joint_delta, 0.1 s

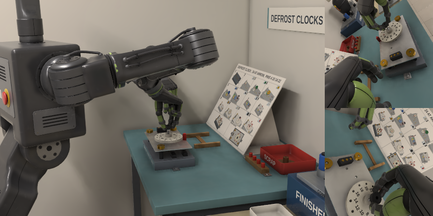R joints 101 17 -109 113 -125 75 -85, 457 2 124, 1 -7 -100, 99 15 0, 17, tips 15 30 124, 24 62 125, 6 61 125, -10 42 56, -22 41 51. L joints 71 31 -53 58 97 -91 -72, 567 192 130, 1 0 -100, 9 100 0, 47, tips 15 -16 124, 23 -78 126, 6 -78 125, -10 -41 66, -22 -39 60. Torso joints 438. Base. Camera -305 -1091 514, 54 80 -24, 82 -57 -3

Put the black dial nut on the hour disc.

R494498496500492500506486t501516495i499493497m500493497r500500501l500500500 L500500500501500500501501t500500500i500500500m500500500r500500500l500500500 B500500500
